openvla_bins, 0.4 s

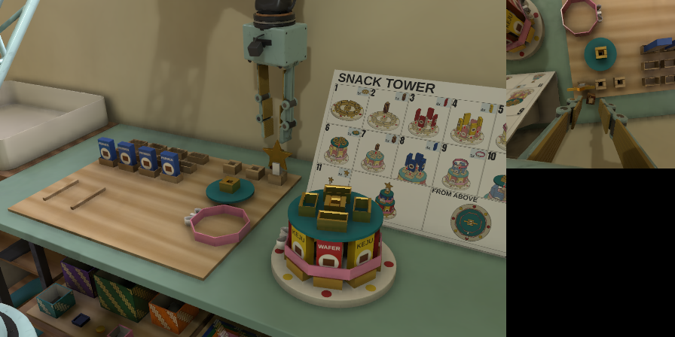R 54 -93 1123, 4 89 44, -73 -28 63, 43. Camera 551, -4 -89 -45

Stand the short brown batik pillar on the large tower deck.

128 130 129 128 128 128 62
